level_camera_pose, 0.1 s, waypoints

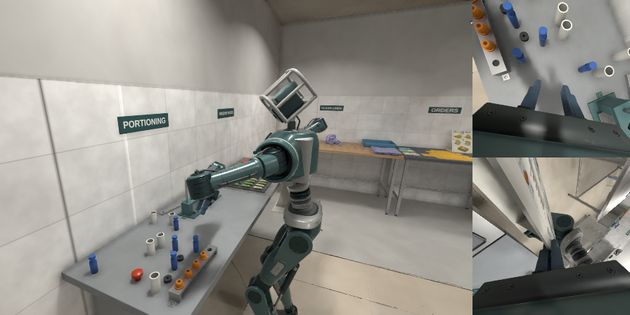R 349 451 1463, 13 68 -72, 80 -50 -33, 2. L -165 505 956, -38 89 -25, -56 -1 83, 40. Base. Camera 638, 0 25 97, 100 -1 0
R587613616513568428580450467002 L459626489462589475444499583040 B500500500

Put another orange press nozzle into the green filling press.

R587613616512568428580450466000 L462629462472589464422500562040 B500499500
